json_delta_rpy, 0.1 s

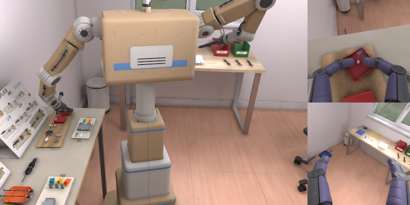R 270 -442 469, 88 23 -41, 34 -92 21, 126, tips 0 -74 146, 0 74 147. L 363 444 22, 63 -25 -73, -37 -93 1, 16, tips 0 16 130, 0 -16 131. Base. Camera -1309 254 1001, 85 -19 -49, -21 -98 3

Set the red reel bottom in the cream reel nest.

{"left": {"grip": 0.05, "thumb": {"thumb_x": 0.0, "thumb_y": -2.5, "thumb_z": 0.0}, "index": {"index_x": 0.0, "index_y": 2.5, "index_z": 0.0}}}
